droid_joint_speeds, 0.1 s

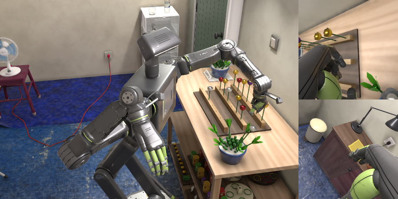R joints 92 113 -33 129 -82 112 -132, 200 -460 433, -1 0 -100, 82 -57 0, 96, tips 15 -12 123, 21 106 124, 4 106 125, -13 107 122, -28 104 102. L joints 110 35 -114 91 90 -99 110, 488 241 222, -32 -11 -94, -40 -89 24, 29, tips 16 -17 107, 16 -77 108, 6 -43 74, -9 -41 66, -22 -40 59. Torso joints 450. Base. Camera 472 -1177 1149, -31 79 -53, 93 36 -2

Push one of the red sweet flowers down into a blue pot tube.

[0.02, 0.02, -0.03, 0.02, 0.00, -0.02, 0.00, 0.00, 0.000, 0.000, 0.000, 0.000, 0.000, 0.000, 0.000, 0.000, 0.000, 0.000, 0.000, 0.000, 0.000, 0.000, 0.000, 0.13, 0.47, -0.21, 0.43, -0.28, -0.05, 0.57, 0.70, 0.000, 0.000, 0.000, 0.000, 0.000, 0.000, 0.000, 0.000, 0.000, 0.000, 0.000, 0.000, 0.009, 0.000, 0.009, 0.007, 0.000, 0.000, 0.00]
